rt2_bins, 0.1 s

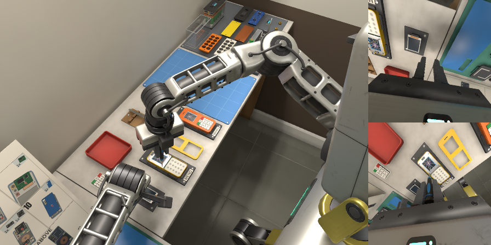R 454 32 109, 1 0 -100, -36 -93 0, 16. L 426 178 61, 20 -7 -98, -22 97 -11, 20. Base. Camera 160 307 759, 38 -48 -79, -76 -65 3

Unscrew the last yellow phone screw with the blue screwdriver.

0 128 128 128 128 128 174 255 128 128 128 128 128 128 208 128 128 128
